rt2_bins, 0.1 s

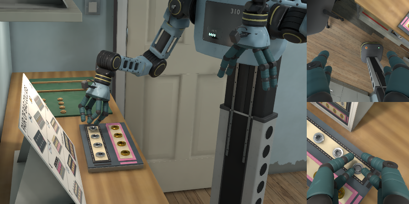R 491 -275 926, 42 6 -90, 12 -99 -1, 13, tips 19 -15 131, 19 14 131, -19 15 131, -19 -15 131. L 431 289 1209, 0 0 -100, 0 -100 0, 112, tips 19 66 131, 19 -66 131, -19 -66 131, -19 66 131. Base. Camera 1326 814 1494, -68 -65 -34, -70 71 5

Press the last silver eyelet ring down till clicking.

0 128 128 126 128 128 128 226 128 128 128 128 128 128 128 128 128 128 128 128 128 128 128 128 128 128 0 128 128 128 128 128 128 128 128 128 128 128 128 128 128 128
